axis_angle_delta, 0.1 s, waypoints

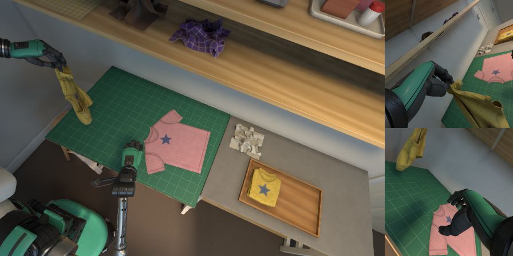R 532 -347 187, 36 17 -92, 83 39 40, 70, tips 15 4 124, 21 89 125, 4 89 125, -12 89 122, -27 89 109. L 653 -6 433, 30 -31 -90, -64 64 -43, 0, tips 9 -52 119, 23 -50 123, 3 -62 128, -12 -51 122, -28 -53 109. Base. Camera 325 -625 1007, 48 9 -87, 39 -91 12

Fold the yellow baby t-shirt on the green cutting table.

right position: -0.2 -0.6 0.0; rotation: 0.20 -0.98 -0.05 0.8; gripper: 7.0; thumb: 0.0 0.0 0.0; index: 0.0 0.0 0.0; middle: 0.0 0.0 0.0; ring: 0.0 0.0 0.0; little: -0.1 0.2 -0.1
left position: 0.1 3.3 0.0; rotation: 0.08 0.91 0.40 0.6; thumb: 1.0 -2.3 -1.5; index: -0.3 1.3 -0.8; middle: 0.2 1.6 -0.8; ring: 0.0 -0.1 0.0; little: 0.0 0.0 0.0
base: 0.0 0.0 0.0
